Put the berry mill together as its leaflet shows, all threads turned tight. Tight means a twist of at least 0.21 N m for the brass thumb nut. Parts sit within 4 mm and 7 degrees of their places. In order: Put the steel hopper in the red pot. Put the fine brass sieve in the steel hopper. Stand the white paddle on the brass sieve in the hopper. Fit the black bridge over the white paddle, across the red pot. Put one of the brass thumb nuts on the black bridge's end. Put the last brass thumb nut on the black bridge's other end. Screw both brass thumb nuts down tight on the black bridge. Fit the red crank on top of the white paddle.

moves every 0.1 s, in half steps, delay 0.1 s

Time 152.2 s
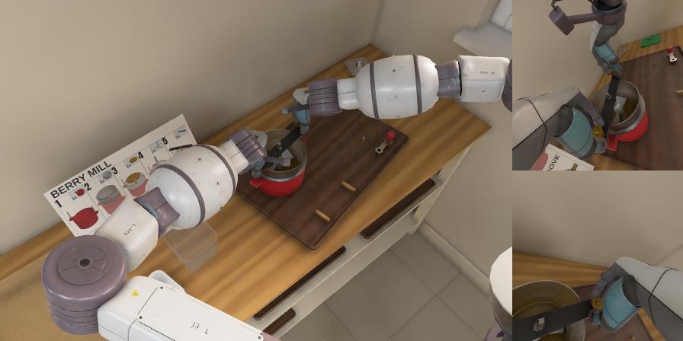C554 R526735466499600499499501600023t521535653i533578654m509578654e636649416 L492737426499600500483499401022t523464653i534422654m509420654e430647308

R497498501501552498500 L497502501499550497500
R498498499501550498500 L497500501499552497500
R497500501501550496500e441506494 L497502501501552498500t497494498e492550498
R497500501499552496500 L497502501501552498500e492578498
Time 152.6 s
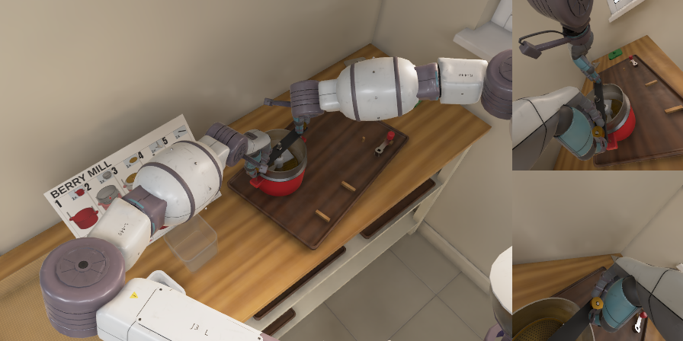C554 R526735466499600500532500595023t521535653i533578654m509578654e628649415 L492737426499600500452499412022t523464653i534422654m509420654e430647308

R498498499499552497500 L497502501499552497500e497582503
R497498501501552498500 L497502501499552497500
R499500502501556498500 L499502502498556499500
R500500500499560497500 L499502502498560499500
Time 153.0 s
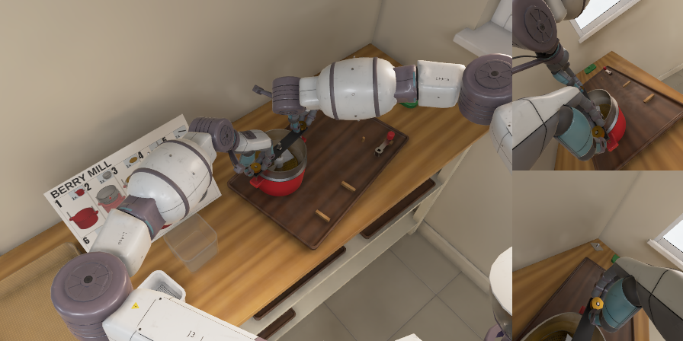C554 R526735466499600501566500575023t521535653i533577654m509578654e617652414 L492738426499600501422500437022t522463653i534422655m509420654e429661309

R498502499499546497500e451516489 L499502502499546497500
hold
R499498497498504499500
hold
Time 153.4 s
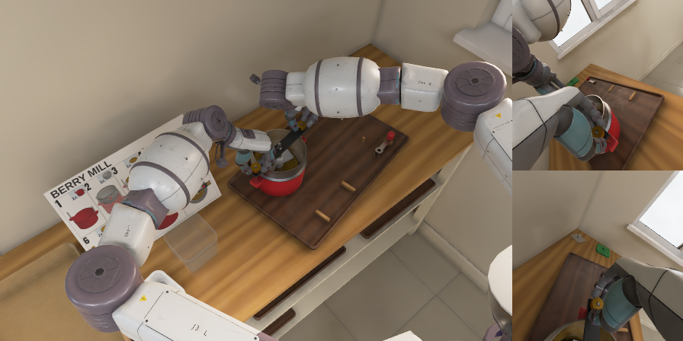C554 R526735466500600501583500556023t521535653i533577654m509579654e608655412 L492738426500600500409500459022t522463653i534422655m509420654e431666314

hold
R498500499
hold
R498500499
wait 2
R498500499500496500500t501503499i500499499m500497499 L499500502500498500500t499496500m500502500
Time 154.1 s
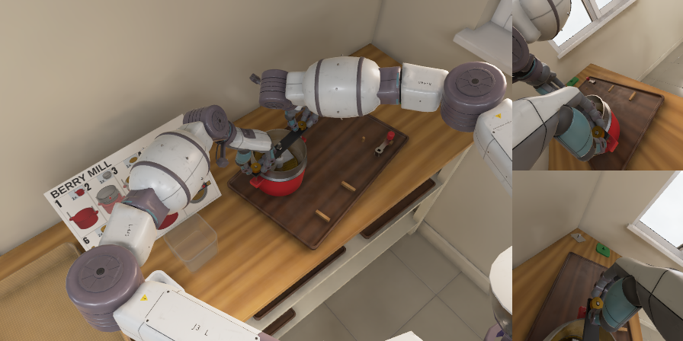C554 R526735466500600500583500556023t522535653i533578654m509579654e607655412 L492738426500600500409500459022t522464653i534422654m509420654e431666314

R498500499500490500500t500501500i500499500m500499500 L499500502500490500500t500499500i500501500m500501500
R498500499500468500500t500499500i500501500m500501500 L499500502500466500500t500501500i500499500m500499500e490482478
R500500500500446500500t500499500 L499502502500444500500
R500498500499436502500t500498500i500501500m500501500 L500500500500436500500t500501500i500499500m500499500
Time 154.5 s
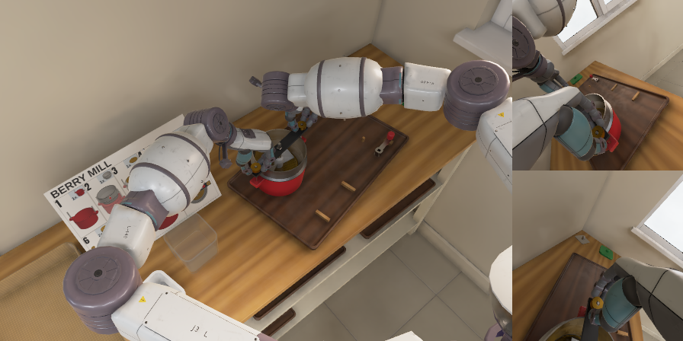C554 R526735466501600500572499569025t522535653i533579655m509580655e613652413 L492738426500600500417500444025t522465653i534421655m509420655e430663310

R501502498499438502500t500498500i500501500e565480513 L503500499502438501500i500499500m500498500e490462472
R502500501499442502500t500498500i500502500m500502500 L502500501502442501500t500502500i500498500m500497500
R502500501499446502500t500499500m500502499 L500500500500446500500
R500502500499446502500e557490506 L500502500500446500500m500499500e496490492
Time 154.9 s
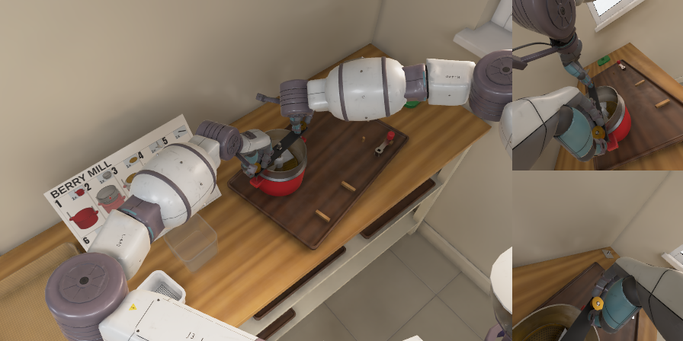C554 R526735466501600500534500594029t522533653i533580654m509582655e626649415 L492738426500600500450500413028t521467653i534419655m509417654e428656306

R500500500499444502500i500503500m500501500 L500500500502442501500i500497500
R502500501499442502500 L500498500500440500500
R504500501499440502500e563498501 L501498503500440500500
R504500501497436501500 L501500503499436502500
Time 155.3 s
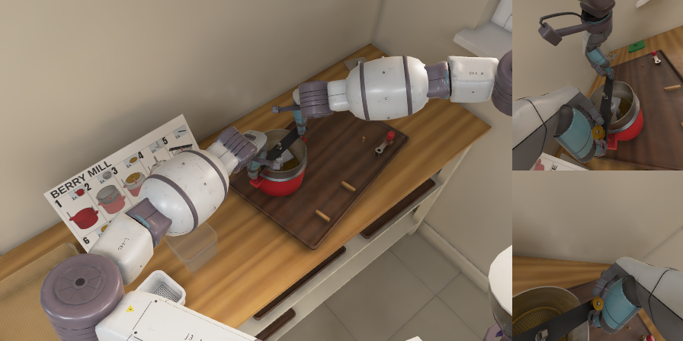C554 R526735466501600501491500600031t521533653i533583654m509584654e638648416 L492737426501600500491500400030t521467653i534417655m509416654e428656306

R501500503497428501500e561502499 L501500503501426503500
R503504503497424503500e556496497 L502502501499420502500
R503500503497428503500 L501500503499426502500
R503498503499438504500e532504498 L501498503499438502500
